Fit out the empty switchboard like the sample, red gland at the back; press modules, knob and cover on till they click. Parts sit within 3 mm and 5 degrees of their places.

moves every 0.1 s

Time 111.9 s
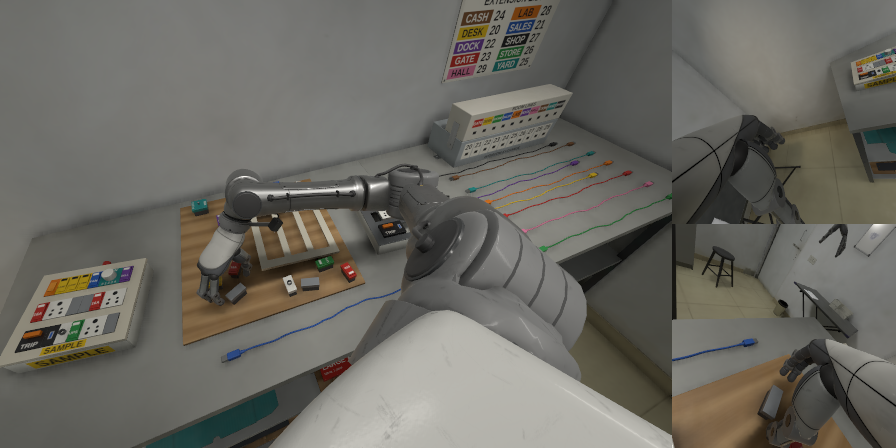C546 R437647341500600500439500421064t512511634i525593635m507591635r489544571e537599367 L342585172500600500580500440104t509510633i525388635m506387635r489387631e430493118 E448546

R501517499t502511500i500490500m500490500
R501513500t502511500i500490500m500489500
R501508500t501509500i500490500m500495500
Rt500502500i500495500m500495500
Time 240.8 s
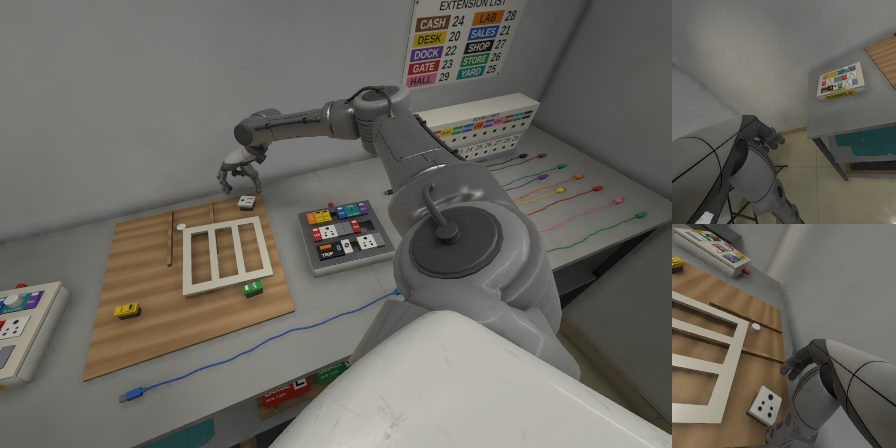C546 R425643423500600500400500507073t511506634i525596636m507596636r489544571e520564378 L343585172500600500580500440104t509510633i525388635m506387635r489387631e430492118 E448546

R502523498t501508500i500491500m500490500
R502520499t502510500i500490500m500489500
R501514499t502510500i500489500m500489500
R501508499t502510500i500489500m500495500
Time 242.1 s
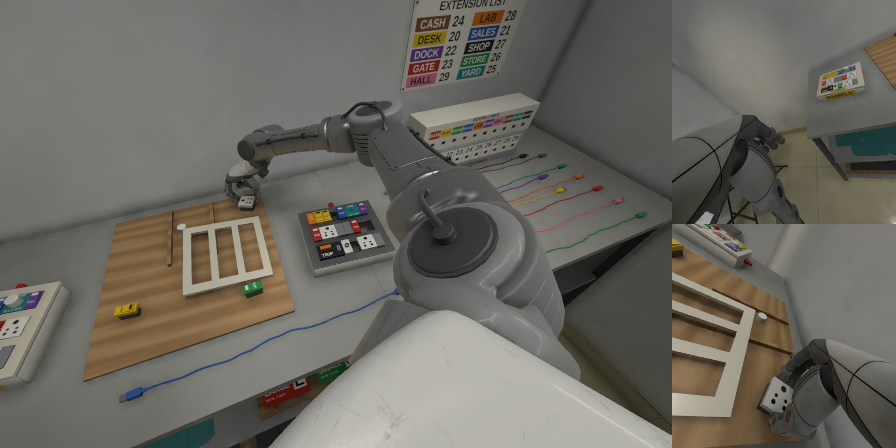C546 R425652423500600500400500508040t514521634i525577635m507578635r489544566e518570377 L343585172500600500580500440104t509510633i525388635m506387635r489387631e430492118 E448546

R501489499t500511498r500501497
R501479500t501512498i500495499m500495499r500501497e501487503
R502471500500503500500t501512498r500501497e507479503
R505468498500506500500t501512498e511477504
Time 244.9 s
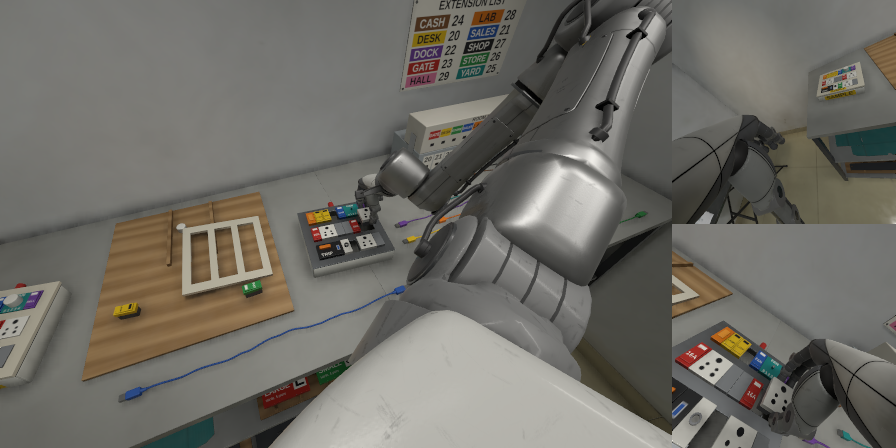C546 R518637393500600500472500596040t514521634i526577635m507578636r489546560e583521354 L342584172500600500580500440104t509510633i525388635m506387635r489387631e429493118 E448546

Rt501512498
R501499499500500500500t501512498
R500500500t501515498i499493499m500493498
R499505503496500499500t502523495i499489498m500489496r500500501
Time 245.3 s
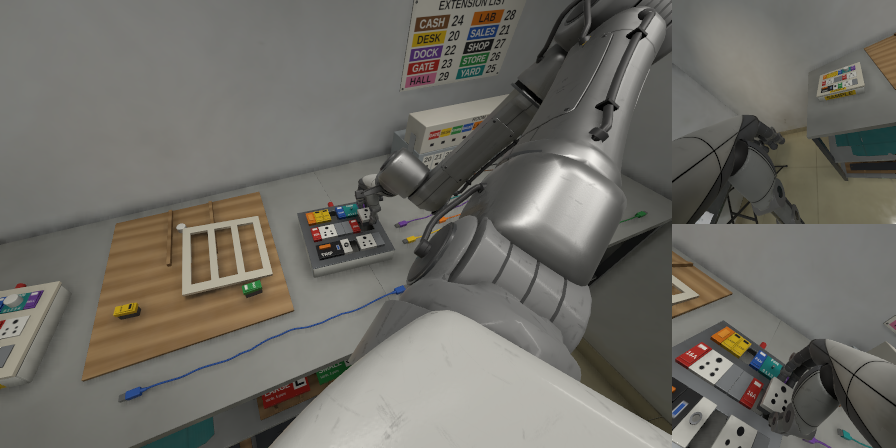C546 R518637393500600500472500596040t514521634i525577635m507578636r489546560e583521354 L342584172500600500580500440104t509510633i525388635m506387635r489387631e429493118 E448546

R499510506493501498500t502527493i499487497m500487495
R499512505493501498500t502527494i499486497m499486496
R499511502495500498500t502525494i499487497m499487496
R500507500497500499500t502524495m499488497r500500499
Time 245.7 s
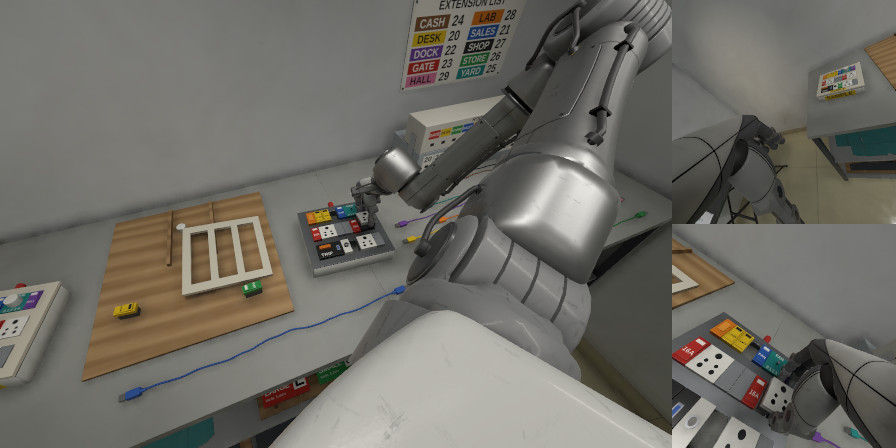C546 R518642395503599490473510596039t514521634i526576635m507577635r489546561e582526356 L342584172500600500580500440104t509510633i525388635m506387635r489387631e429493118 E448546

R500504499t502521496i499490498m500490497
R501503500t501518496i499491498m500491497
R501503501501500500500t501516497i499492499m500492498
R502505500504500501500t501515498i499493499m499493498
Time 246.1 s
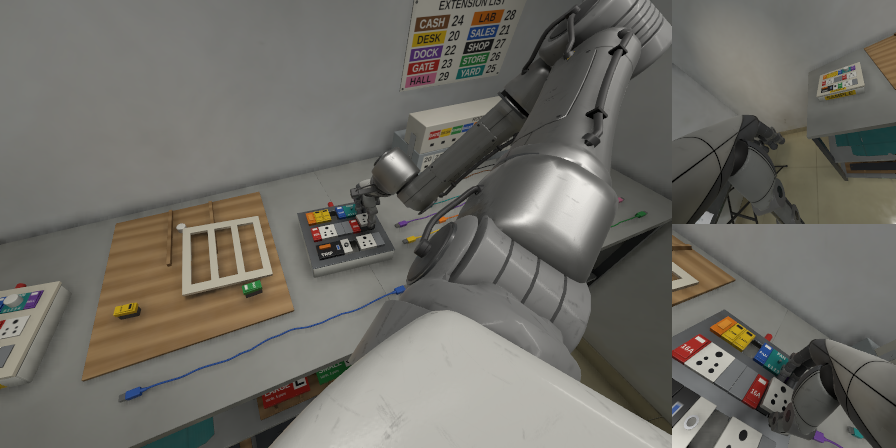C546 R518644395503600491473510596040t514521634i526577636m507577636r489546560e582527357 L342584172500600500580500440104t509510633i525388635m506387635r489387631e429493118 E448546

R501506497507500502500t501514498
R501507496508500502500t501514497m500494498
R501508496506500502500t501513498i499495499
Rt501513498
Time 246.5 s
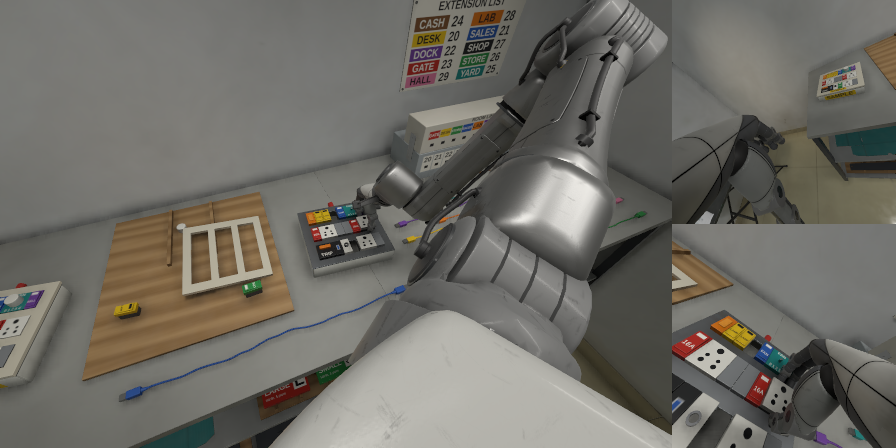C546 R518646395500600500473500596040t514520634i526577636m507577635r489546560e582530358 L342584172500600500580500440104t509510633i525388635m506387635r489387631e429493118 E448546

Rt502519497i499492498m500492498
Rt502522495i499490497m499490497
Rt502523495i499490498
Rt501518497i499492499m500492498
R501500498t500506500i500497500m500497500
R502498496t500499500i500500499m501500500
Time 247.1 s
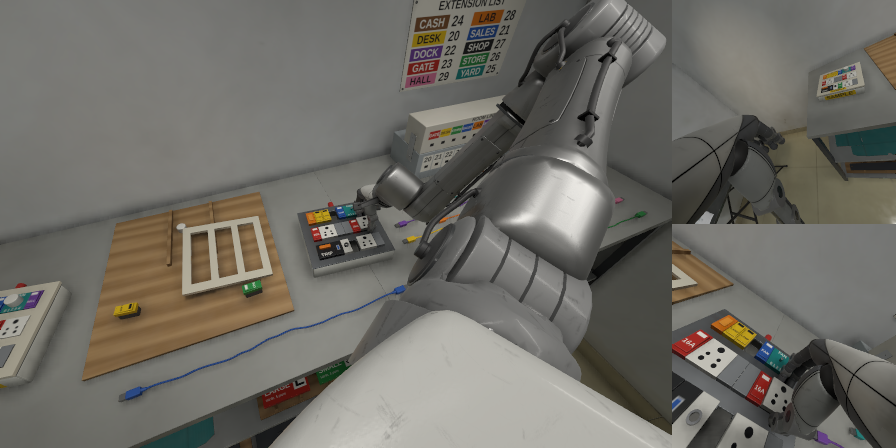C546 R518646395500600500473500596040t514520634i526577636m507577636r489546560e582530358 L342584172500600500580500440104t509510633i525388635m506387635r489387631e429493118 E448546

R501497496t500499500i500501500m500501500
R501495497t500499500
R501487498501500500500t500498500i500499500m500500499
R500480500t499496499i500501499m500501499
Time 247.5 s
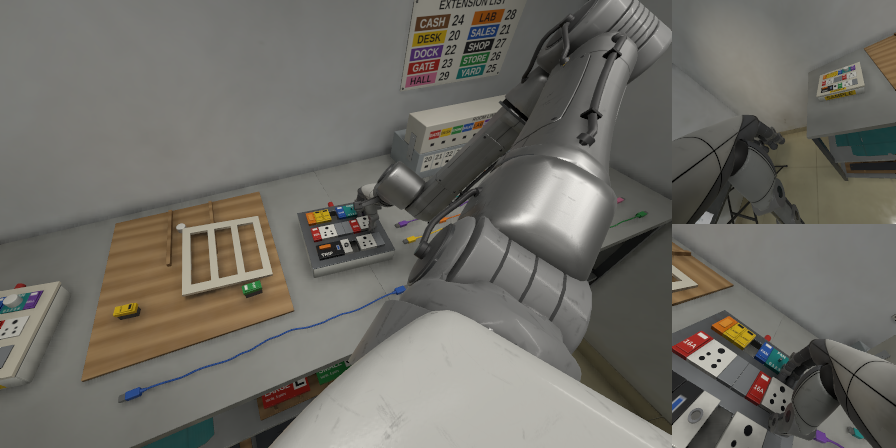C546 R518644394500600500473500596044t513519634i526579636m507580636r489546560e582528357 L342584172500600500580500440104t509510633i525388635m506387635r489387631e429493118 E448546

R496482510502500501500t499494499i500507499m500507499r500499503
R492490522503500501500t499492500i500511500m500510500r500499506
R490498527503500501500t498491500i500512500m500512500r500499506
R491502525502500501500t498490500i500511500m500511500r500499506
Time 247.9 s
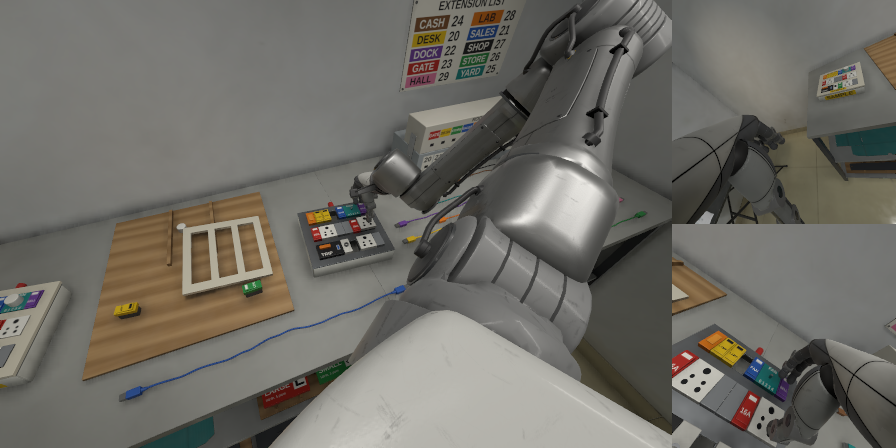C546 R515639401499600504473496596063t512510634i526589635m507590635r489545565e582528357 L342584172500600500580500440104t509510633i525388635m506387635r489387631e429493118 E448546

R495504517502500501500t499494500r500499505
R498505508t500498500r500499504
R500507502
R500509499
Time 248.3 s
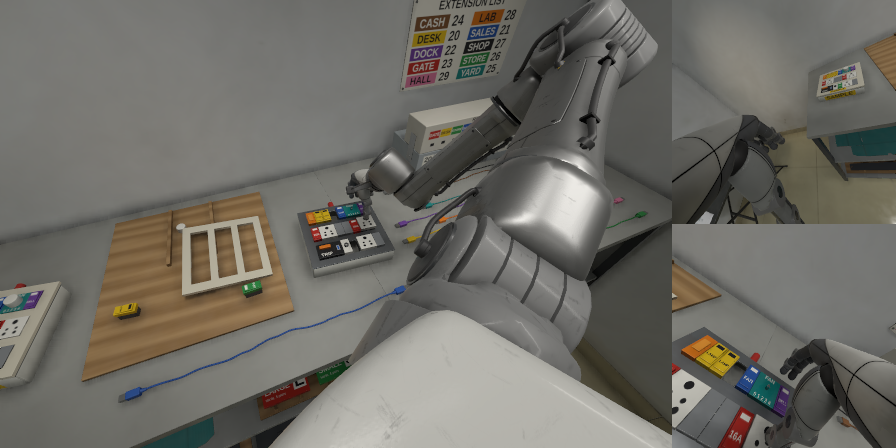C546 R513642406499600505473495596075t511505634i526596635m507597635r489544571e581532359 L342584172500600500580500440104t509510633i525388635m506387635r489387631e429493118 E448546

R500510499
R501512499
R501516499
R501519499
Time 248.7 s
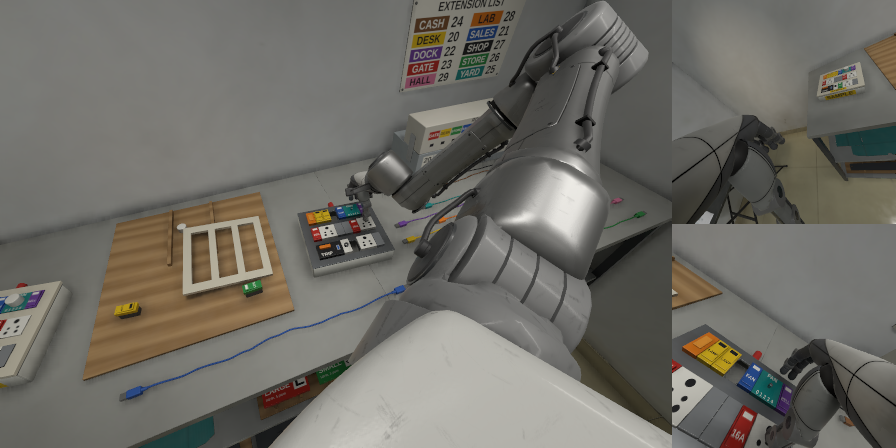C546 R513644407499600504473496596075t511505633i526596635m507597635r489544571e581534361 L342585172500600500580500440104t509510633i525388635m506387635r489387631e429493119 E448546

hold
R501515499t500501501
hold
hold
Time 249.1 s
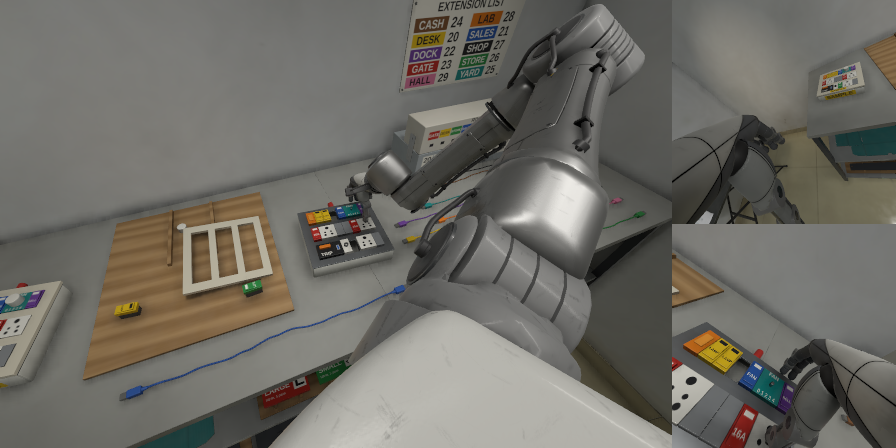C546 R513645407499600502473498596075t511505633i526596635m507597635r489544571e581534361 L342585173500600500580500440104t509510633i525388635m506387635r489387631e429493119 E448546

R501505499t500502501m499500500
R501495498503500501500
R498487499504496501500
R495481497503491501500
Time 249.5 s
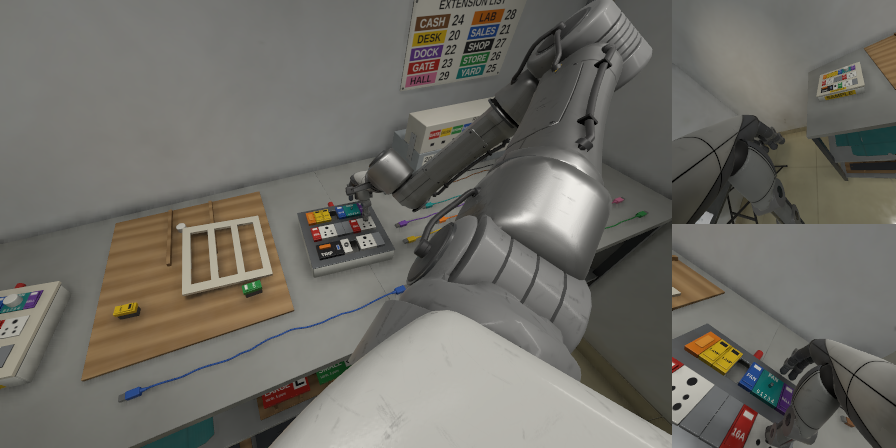C546 R513642406499600503471497596074t511507634i526596635m506597635r489544571e581532359 L342584172500600500580500440104t509510633i525388635m506387635r489387631e429493118 E448546

R486482490502486500500t500499499
R476486484500483500500
R464490479500482500500
R457493476499483500500
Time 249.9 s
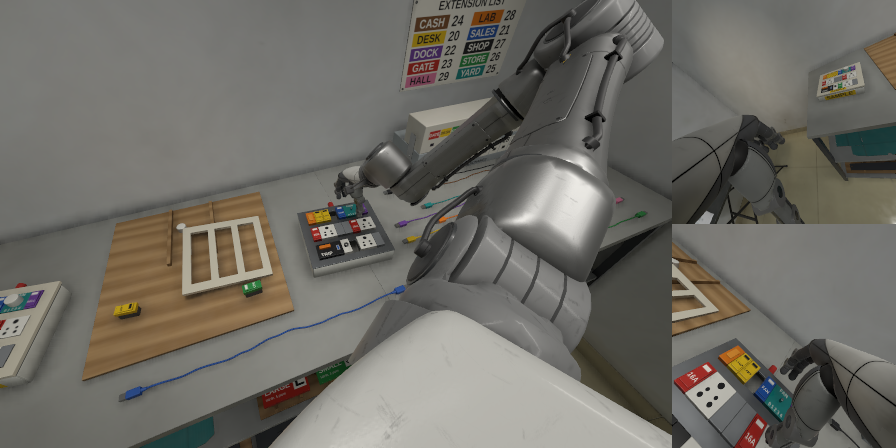C546 R504637401498600504451496587074t511506633i526596635m506597635r489544571e581530359 L342584172500600500580500440104t509510633i525388635m506387635r489387631e429493118 E448546

R453495474499484500500
R452495473500485501500e488520513
R452496472500486501500e484521515
R452496472500487500500e481524516
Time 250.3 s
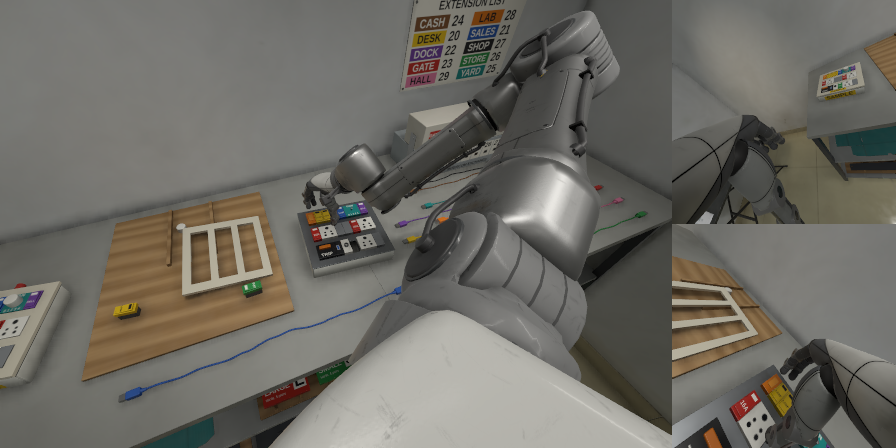C546 R484635390498600503433496574075t511506633i526596635m506597635r489544571e577537363 L342584172500600500580500440104t509510633i525388635m506387635r489387631e429493118 E448546

R453497473499488500500e477527516
R453498473499489500500e474526517
R452498473500489500500
R452499472500489500500
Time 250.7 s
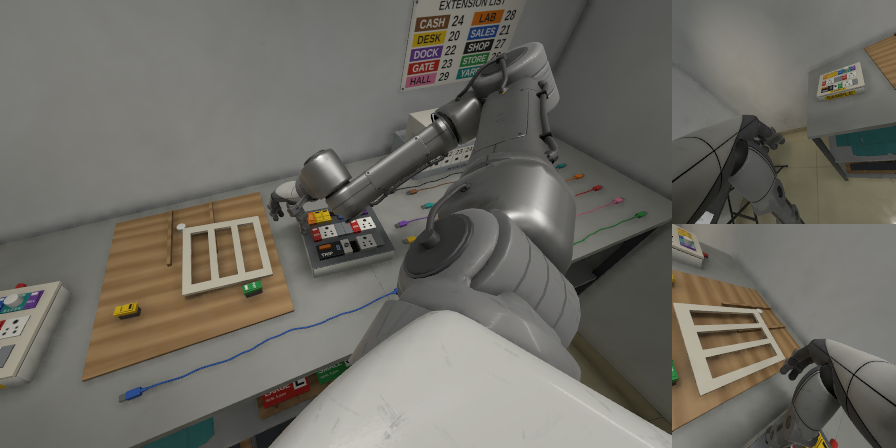C546 R465635379498600502422497562075t511506633i526596635m506597635r489544571e566548370 L342584172500600500580500440104t509510633i525388635m506387635r489387631e429493118 E448546

R453499472500489500500
R453498473500490500500
R453499473500490500500e458522512
R453499473500489500500e455520510
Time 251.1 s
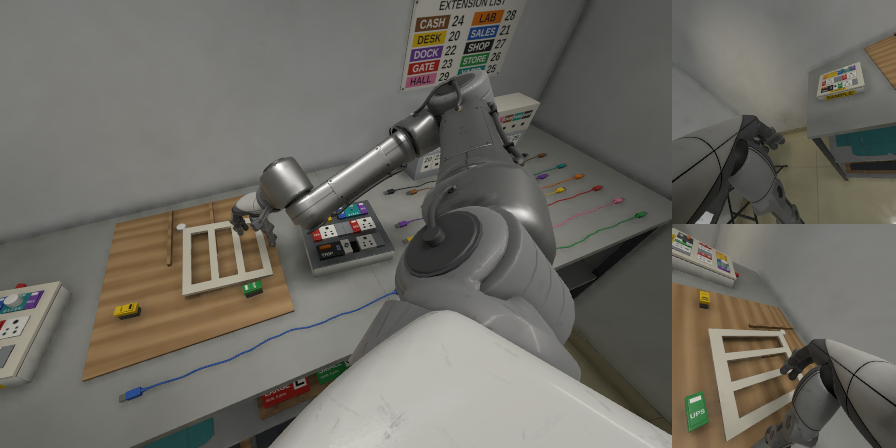C546 R445635368499600502413498550075t511506633i526596635m506597635r489544571e551559376 L342585172500600500580500440104t509510633i525388635m506387635r489387631e429493118 E448546

R453500473500489501500e454516508
R452500472500489501500e452516506
R453500473500490500500
R453501473499489500500
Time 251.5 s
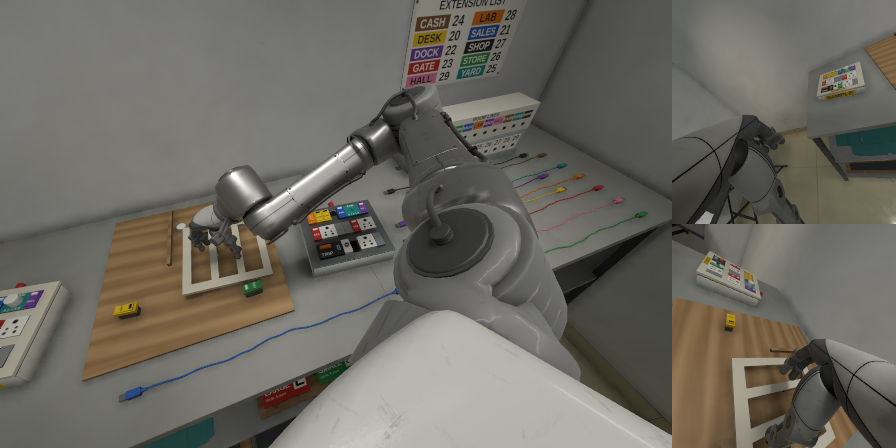C546 R425635356499600501407498536075t511506633i526596635m506597635r489544571e531565378 L342584172500600500580500440104t509510633i525388635m506387635r489387631e430493118 E448546

R453501473499489500500
R454501473500489500500
R454502473500488500500
R454503474500487501500e451504491
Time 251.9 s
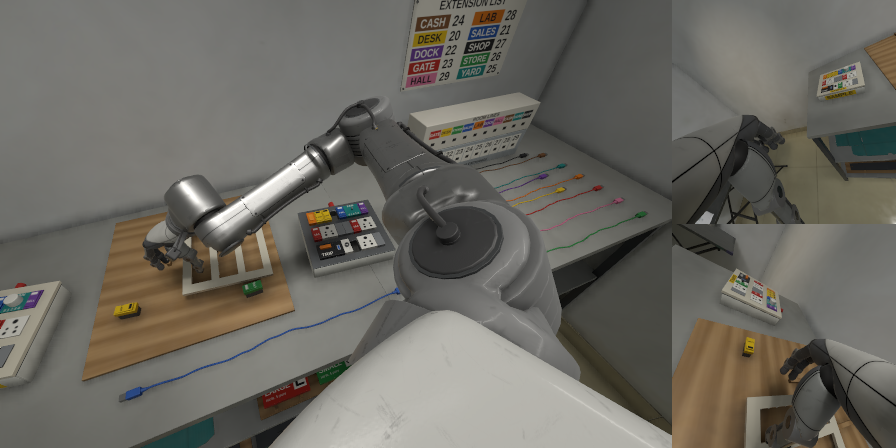C546 R406636345500600500402500520075t511506633i526596635m506597635r489544571e511569376 L343584172500600500580500440104t509510633i525388635m506387635r489387631e430492118 E448546

R453503474500486501500
R454504474500485501500
R457506475500484500500
R461507478500483500500
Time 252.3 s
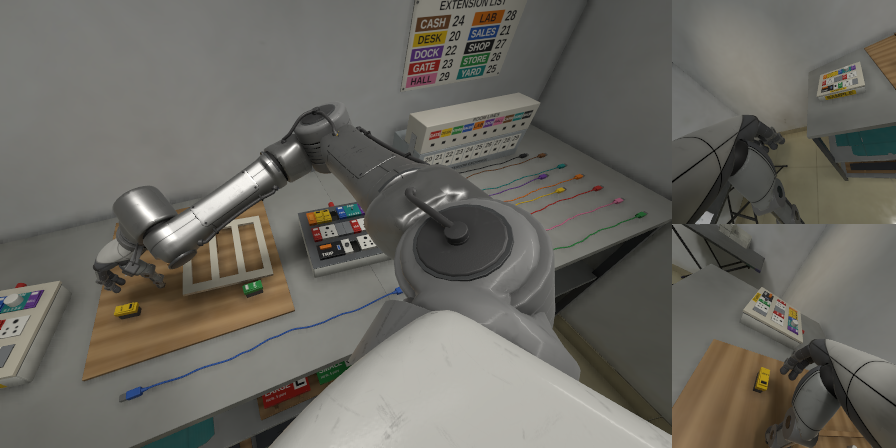C546 R389638336500600500400500502075t511506633i526596635m506597635r489544571e492569371 L343585172500600500580500440104t509510633i525388635m506387635r489387631e430492118 E448546

R471507484500483501500
R482507490500485501500
R493505496500489501500
R498503499500493500500
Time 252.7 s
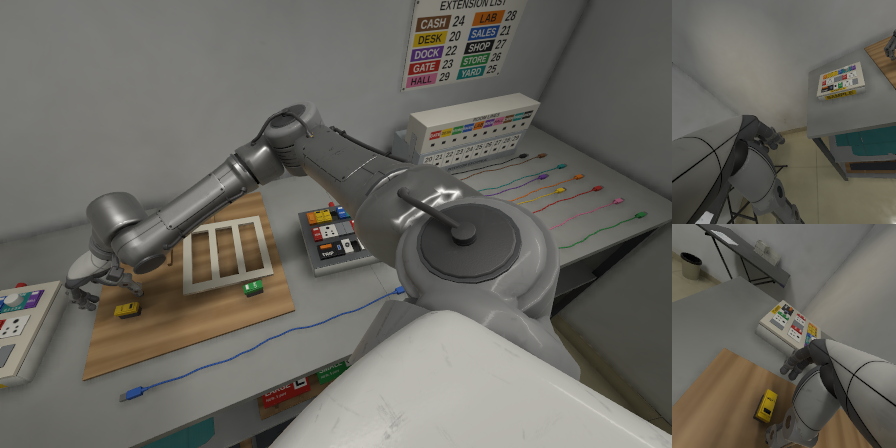C546 R378641329500600501402500478075t511506633i526596635m506597635r489544571e482567367 L343585172500600500580500440104t509510633i525388635m506387635r489387631e431492118 E448546

Re497495499
hold
hold
hold
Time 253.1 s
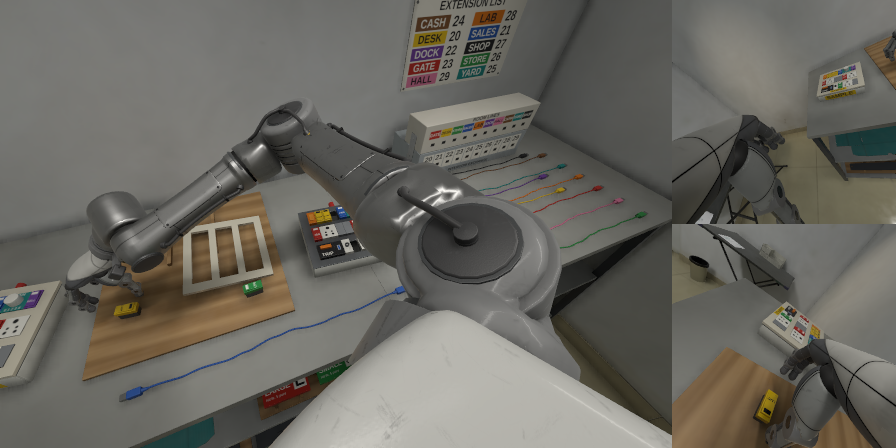C546 R377642329500600501403500475075t511506633i526596635m506597635r489544571e481566367 L343584172500600500580500440104t509510633i525388635m506387635r489387631e431492118 E448546

hold
hold
R502500500
R502500501
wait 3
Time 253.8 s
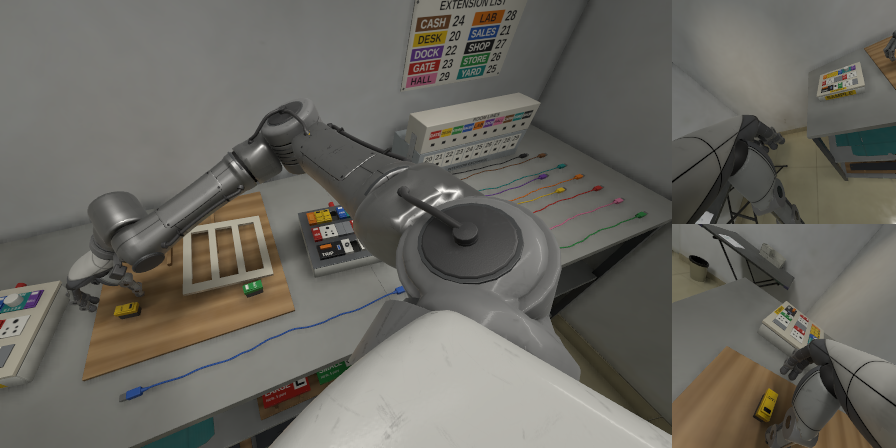C546 R378642330500600501403501476075t511506633i526596635m506597635r489544571e481566367 L343584172500600500580500440104t509510633i525388635m506387635r489387631e431492118 E448546

R502508499499499501500t501505500i500495500m500496500
R502517499t501509500i500492500m500493500
R502522499t502511500i500489500m500490500
R501519500t502511500i500489500m500490500
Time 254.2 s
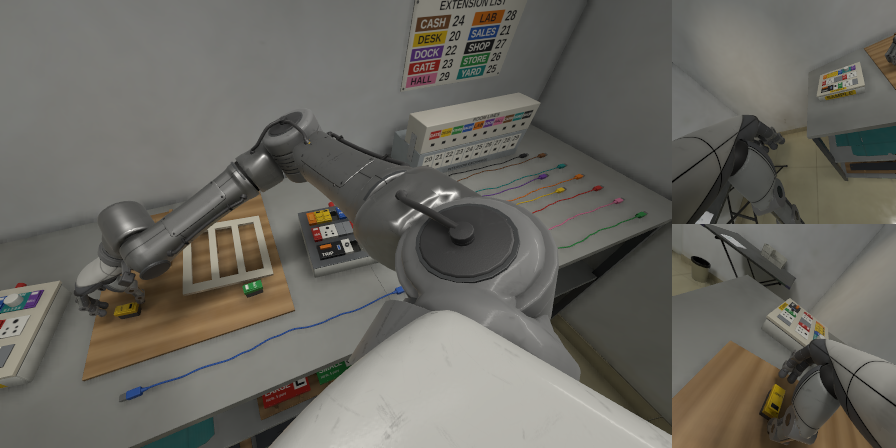C546 R378649329500600500403500475055t513515633i526586635m506588635r489544571e481570366 L343584172500600500580500440104t509510633i525388635m506387635r489387631e431492118 E448546

R501513500t502511501i500489500m500489500
R502508500i500495500m500490500
Rt500501500i500496500m500496500
Ri500499500m501500500
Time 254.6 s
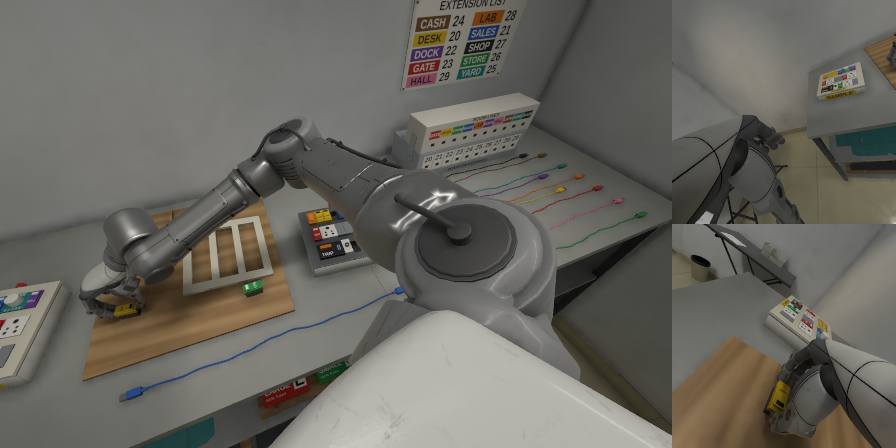C546 R378652330500600500403500475042t514521634i526580635m506580635r489544571e481573365 L343584172500600500580500440104t509510633i525388635m506387635r489387631e431492118 E448546

Rt500504499i499497500m500499500r500500499
Rt501510498i499496499m500497499r500500497
R501500500t501511498i499495499m500495498
Rt501511498i500494499r500500497
Rt501511498m500495499r500500497
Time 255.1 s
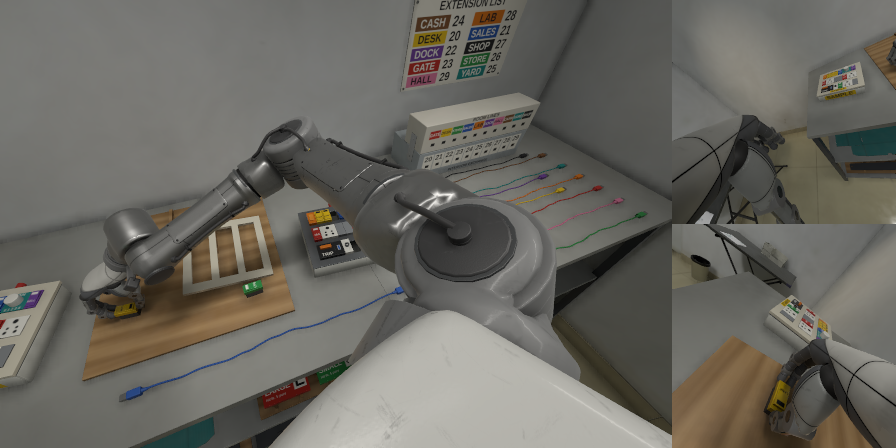C546 R378652329500600500403500475041t514522633i526579635m507579635r489544568e481573365 L343584172500600500580500440104t509510633i525388635m506387635r489387631e430492118 E448546

Rt501511498r500500497
R501498500t501511498r500500497
R501490500t501511498r500501497
R502480500500499500500t501511499r500501497
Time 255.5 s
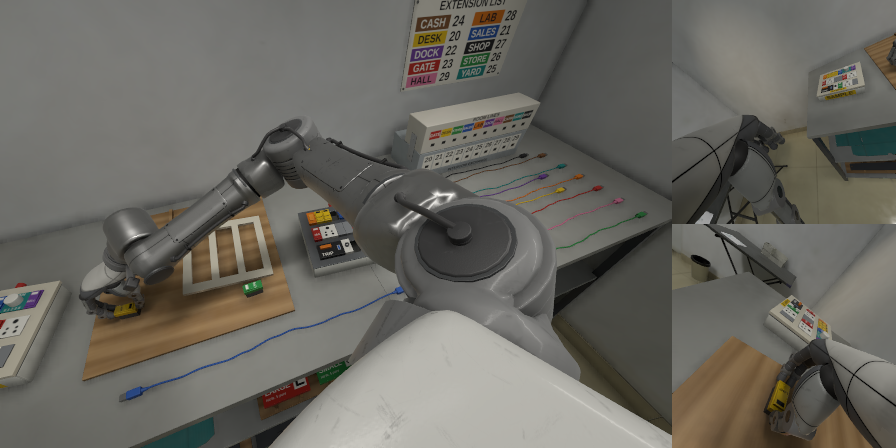C546 R378651329500600500403500475040t514522633i526579635m507579635r489544564e481573365 L343584172500600500580500440104t509510633i525388635m506387635r489387631e431492118 E448546

R502471500500497500500t501510499r500501497e499473505
R504469501500494500500
R510474506500488500500
R519483511500483500500t501511498r500502499
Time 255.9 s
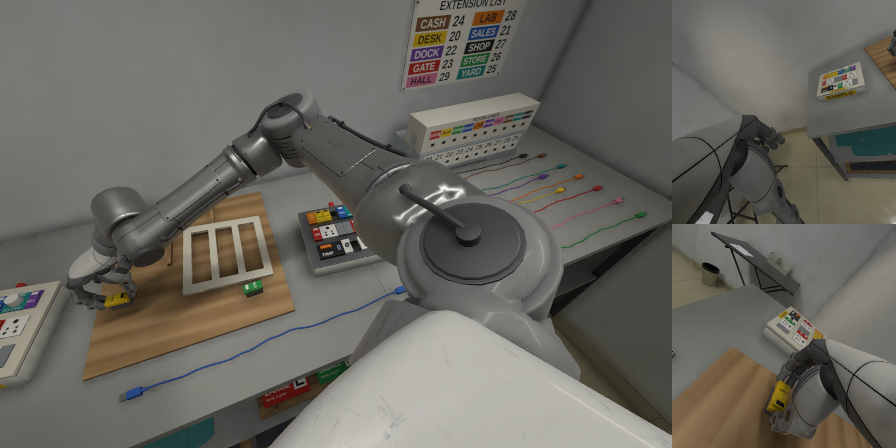C546 R379640330500600500406500466041t514522634i526579635m507579635r489545561e482561368 L343585172500600500580500440104t509510633i525388635m506387635r489387631e431492118 E448546

R529488518500481500500
R537489523500481500500
R544490527500482499500
R547492528500483499500
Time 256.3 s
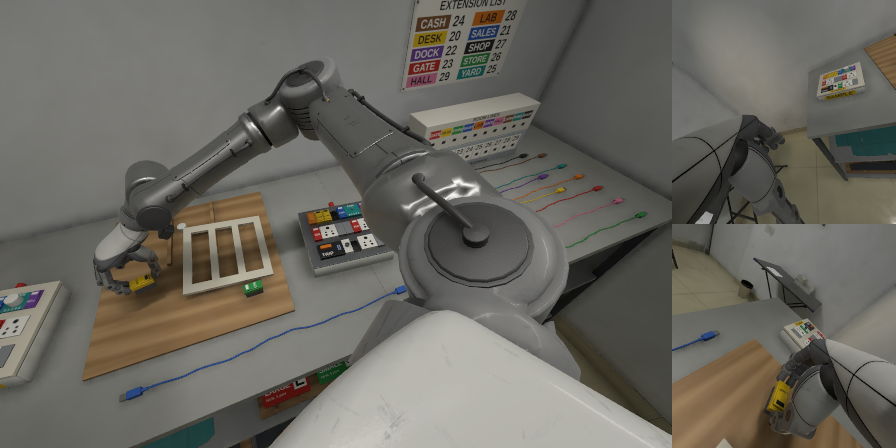C546 R392635339499600500418499443041t514522634i526579635m507579635r489547560e492552373 L343584172500600500580500440104t509510633i525388635m506387635r489387631e431492118 E448546

R549494529499484499500
R548495530499485499500
R549496530500485499500e536501508
R549497530500486499500e535501506
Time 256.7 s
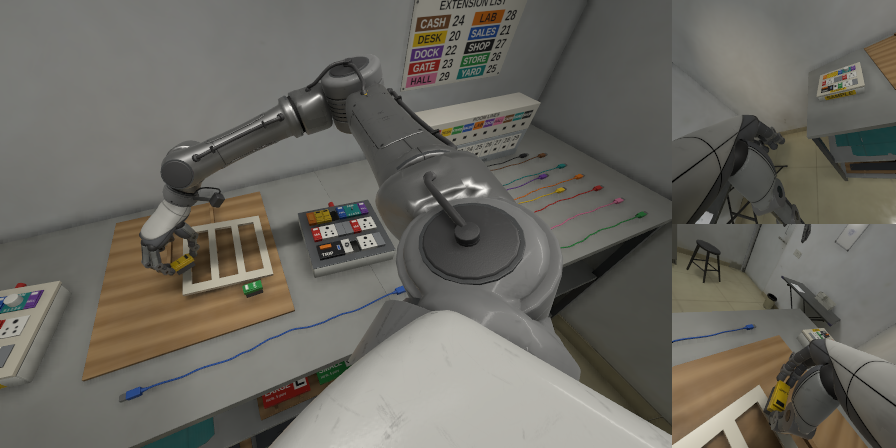C546 R409634349499600500430499429041t514522634i526579635m507579635r489547560e508552378 L343584172500600500580500440104t509510633i525388635m506387635r489387631e430492118 E448546

R549497530499487499500e534500505
R549498530499487499500e531500503
R549498530500487499500
R549499530500487499500
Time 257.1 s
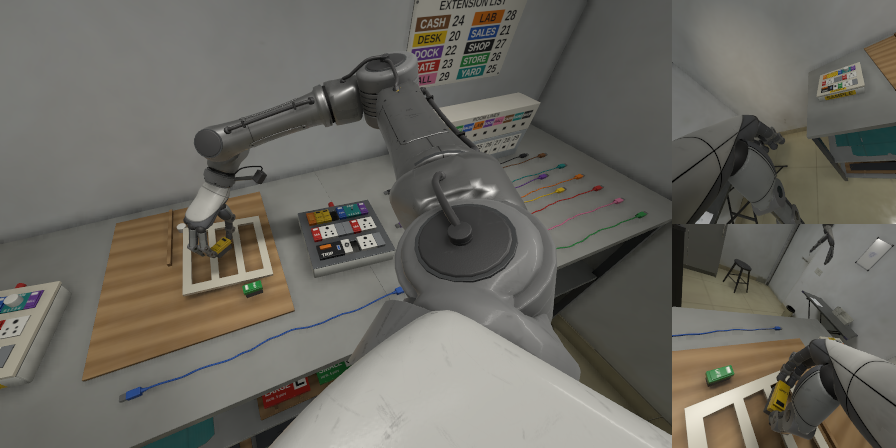C546 R430633363499600500446499416040t514522634i526579635m507579635r489547560e522551379 L343585172500600500580500440104t509510633i525388635m506387635r489387631e430493118 E448546

R549499531500488499500
R549500530500488499500e523497500
R549500530500487499500e520496499
R549500530500487499500e518497499
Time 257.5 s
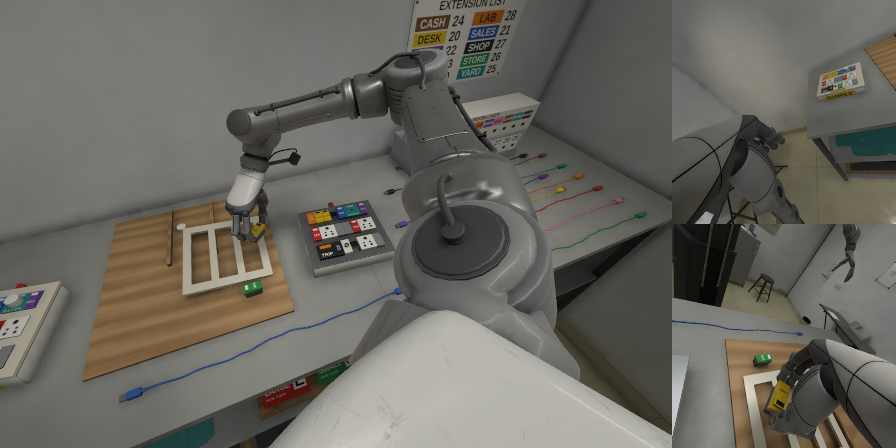C546 R449632375499600500462500408040t514522634i526579635m507579635r489547560e533550379 L342585172500600500580500440104t509510633i525388635m506387635r489387631e430493118 E448546

R549501530500487499500e518499498
R549501530500487499500e516500498
R549502530500486499500e512501499
R548503530500485499500e509502499
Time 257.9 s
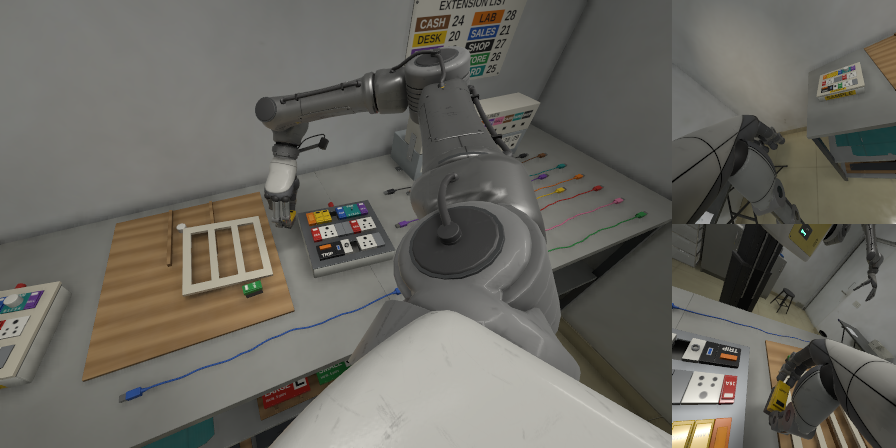C546 R466633386499600500477499403040t514522634i526579635m507579635r489547560e541549378 L342585172500600500580500440104t509510633i525388635m506387635r489387631e430493118 E448546

R548503530500483499500e506501499
R548503529501482499500
R544504526501481499500
R538505522501481499500
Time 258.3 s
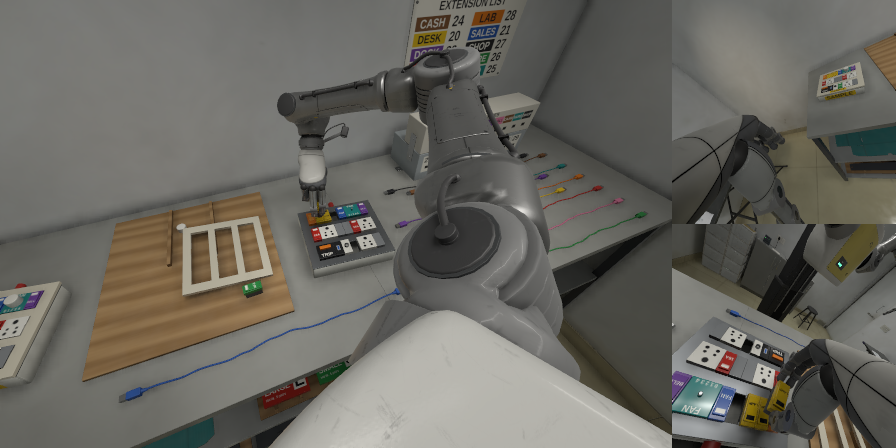C546 R487634399499600500504500400040t514522634i526579635m507579635r489547560e545549377 L342585172500600500580500440104t509510633i525388635m506387635r489387631e430493118 E448546

R527505516500483499500
R518505510500485498500
R510504505501488498500
R504503502501492499500
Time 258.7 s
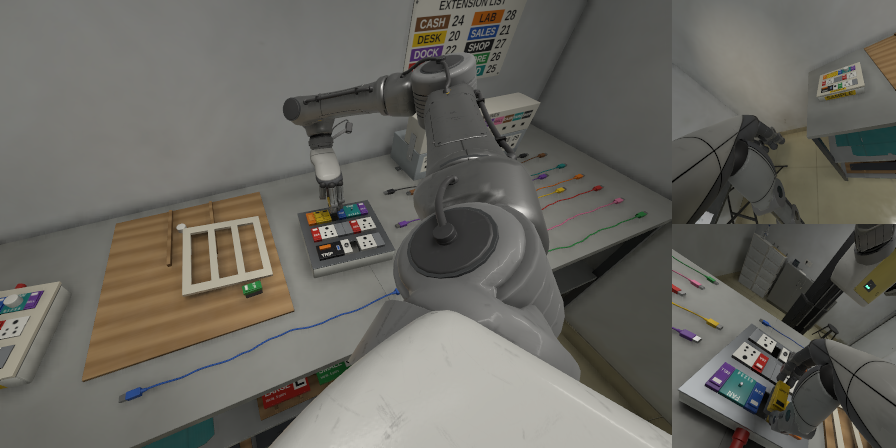C546 R495636404500600499525499403040t514522634i526579635m507579635r489547560e544551377 L342585172500600500580500440104t509510633i525388635m506387635r489387631e430493118 E448546

hold
R501500499
hold
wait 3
R500499498
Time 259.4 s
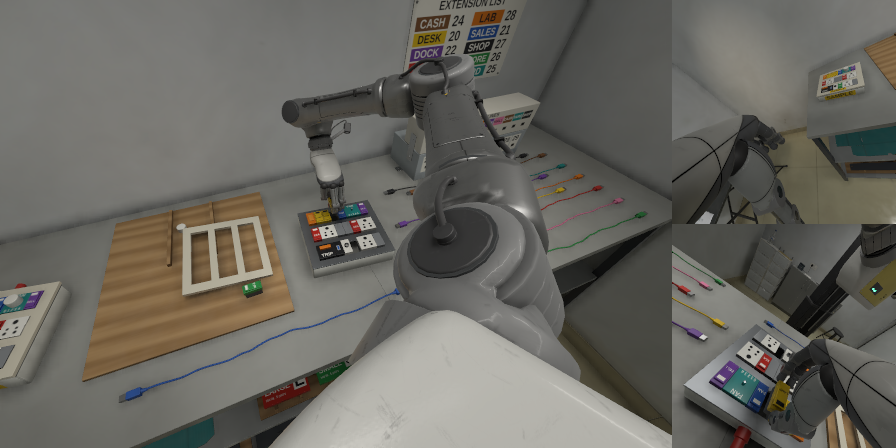C546 R495637404500600500528500404040t514522634i526579635m507579635r489547560e543552377 L342585172500600500580500440104t509510633i525388635m506387635r489387631e430493118 E448546

hold
hold
hold
R502505496504500501500t503518497i499491499m499491498r500499501
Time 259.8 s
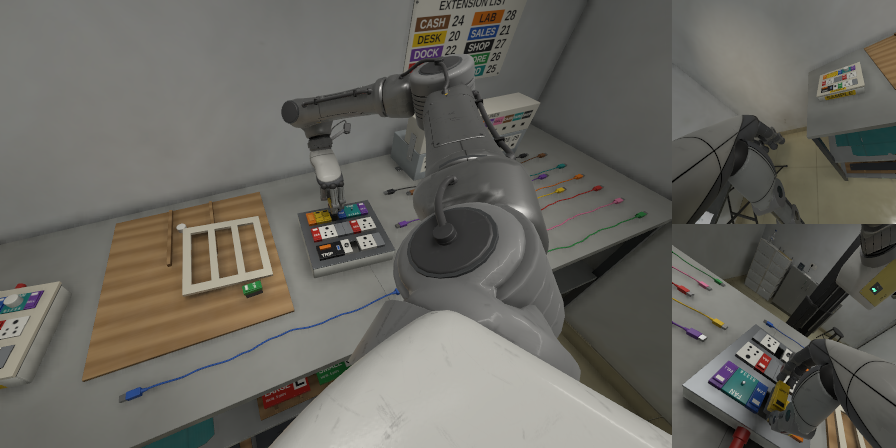C546 R495637404500600500528500404040t514522634i526579635m507579635r489547560e543552377 L342585172500600500580500440104t509510633i525388635m506387635r489387631e430493118 E448546

R502510494508501502500t504527493i498486497m499487496
R503512494508501502500t504528492m499487496
R502510496506501502500t504529492i498485497m500485496
R501507498t504528493r500501499
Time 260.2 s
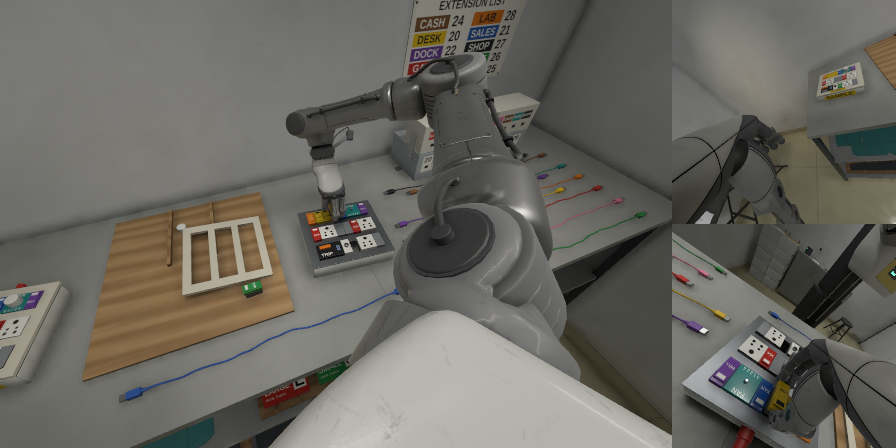C546 R495642403497599510527510404039t514523634i526578635m507579635r489546561e548551377 L342585172500600500580500440104t509510633i525388635m506387635r489387631e430493118 E448546

R500504498t503527493m500486496
R501503498t503525494i499487497m499488496
R501504498t503521495i499489498m499490497
R501505500496500499500t503517496i499491498m499492497e490505503
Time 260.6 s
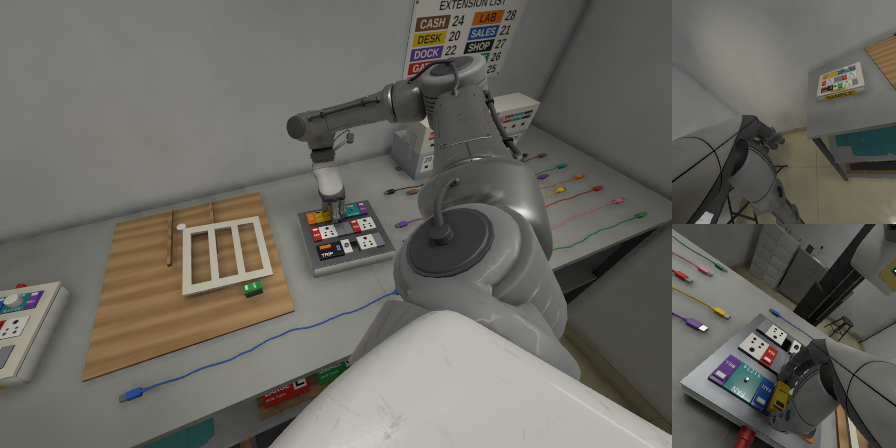C546 R495644403497599510527510404039t514522634i526578635m506578635r489547560e548551376 L342585172500600500580500440104t509510633i525388635m506387635r489387631e430493118 E448546

R500507502493500498500t502516497i499492499m500493498e481510504
R499507502493500498500
R500508501494500499500t503522495i499490498m500491498
Rt503523495m500490497
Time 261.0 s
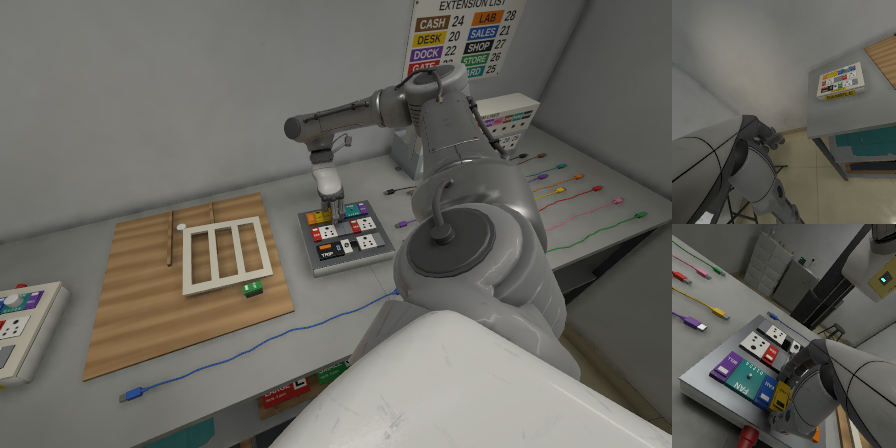C546 R495646403499600501527501404039t514522634i526578636m507578635r489547560e543555378 L342585172500600500580500440104t509510633i525388635m506387635r489387631e430493118 E448546

Rt503523495
R501502499t503522495
hold
Rt502517497i499492499m499493498
R500500500t501506499i500497499m500497499
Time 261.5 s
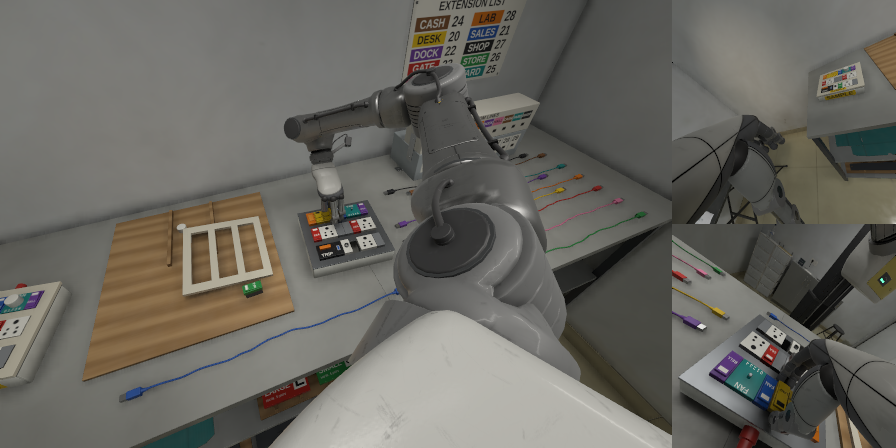C546 R495646403499600501527501404040t514522634i526578636m506578635r489547560e542556378 L342585172500600500580500440104t509510633i525388635m506387635r489387631e430493118 E448546

R500498501t500499500i500501500m500501500
R500497501
R501494501t500499500
R501486500t500499500i500501500m500501500
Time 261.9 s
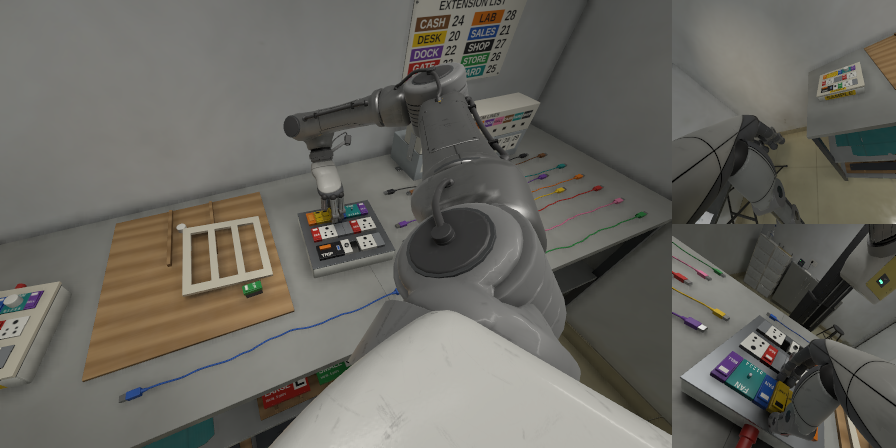C546 R495645404500600500527500404043t514520634i526580636m507580635r489547560e542555377 L342585172500600500580500440104t509510633i525388635m506387635r489387631e430493118 E448546

R502479497499500499500t500497500i500502500m500503500
R505482488498499499500t499494500i500507500m500506500r500498503
R509490478497499499500t499492500i500510500m500509500r500497507
R511497474497500499500t498490500i500511500m500510500r500497507
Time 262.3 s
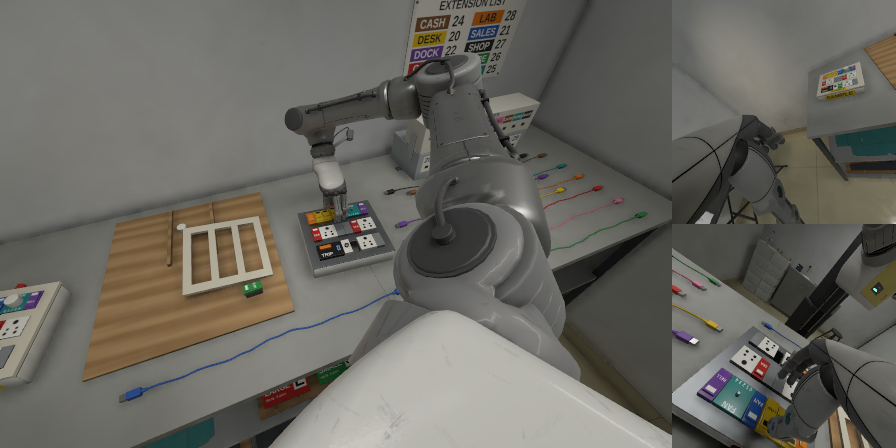C546 R497639398501600498528498404058t512513634i526588636m507588635r489544565e546551377 L342585172500600500580500440104t509510633i525388635m506387635r489387631e430492118 E448546

R510501475497500499500t498490500i500510500m500510500r500499506
R507504483m500507500r500500504
R504506491r500500503
R502508496t500499500r500500502
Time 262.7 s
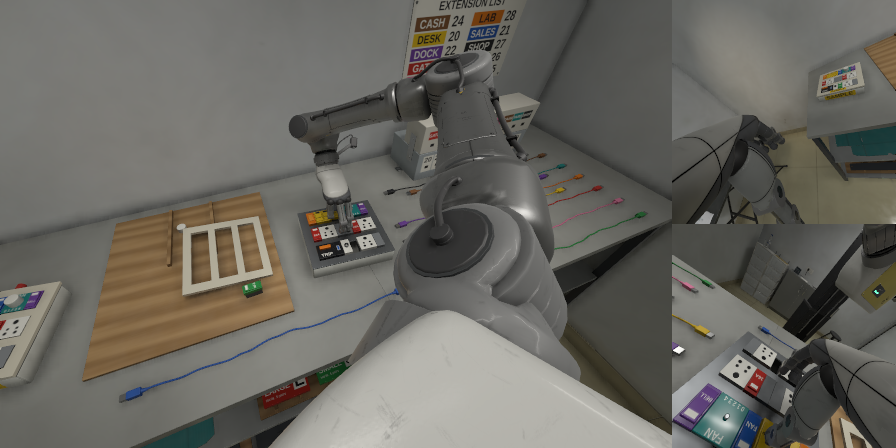C546 R500641392502600496527496404075t511505634i526596636m507596635r489544570e550550376 L342585172500600500580500440104t509510633i525388635m506387635r489387631e429493118 E448546

R501509498
R500510499
R501513499
R500516500
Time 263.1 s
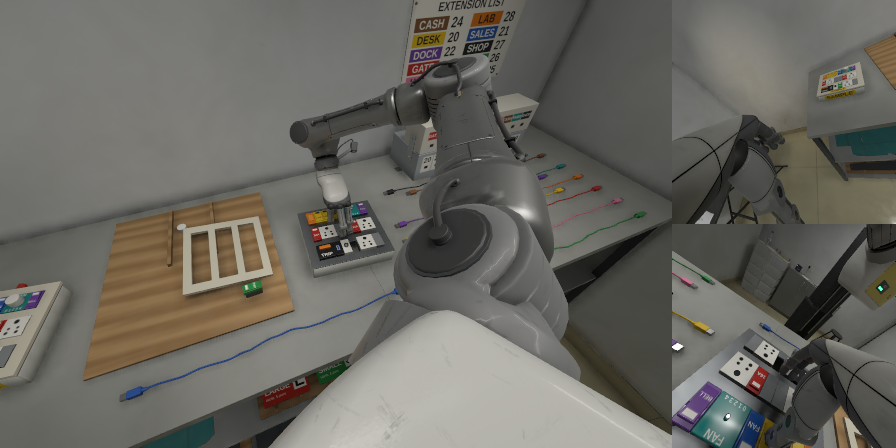C546 R499644393501600498527497404075t511505634i526596636m507597635r489544571e549552377 L342585172500600500580500440104t509510633i525388635m506387635r489387631e429493119 E448546

R500516501498500500500t500501500
R501516500e492509502
Re490507503
hold
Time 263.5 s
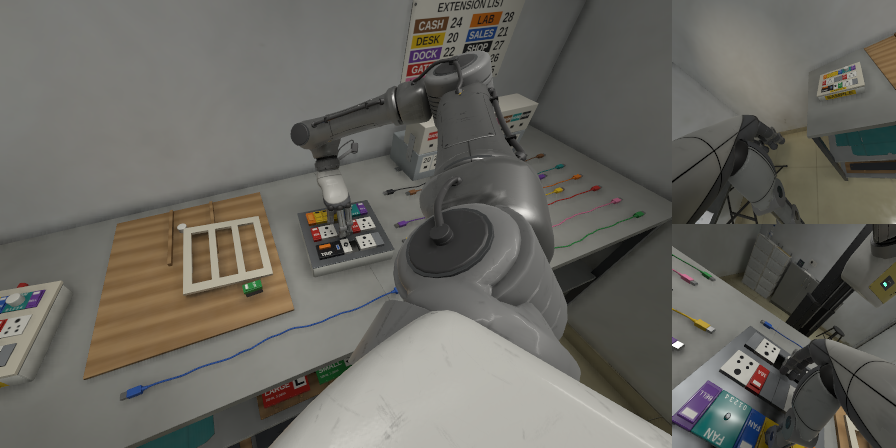C546 R499644394500600500527501404075t511505633i526596636m507597635r489544571e550550378 L342585173500600500580500440104t509510633i525388635m506387635r489387631e429492120 E448546

hold
R501504501
R501494501494498498500
R499487500495494498500t500501501
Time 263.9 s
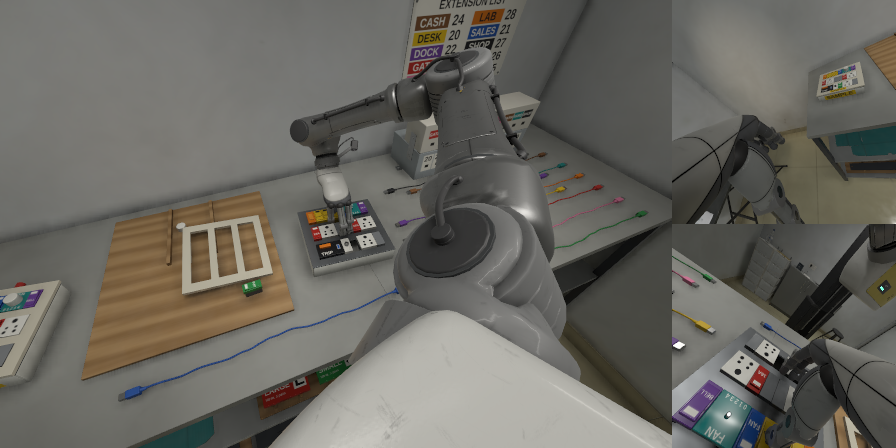C546 R499642392501600498528497404075t511505634i526596636m507597635r489544571e550549376 L342584172500600500580500440104t509510633i525388635m506387635r489387631e430493118 E448546

R498483497497489499500
R495484492499485500500
R491487488500482500500
R485491485500480500500
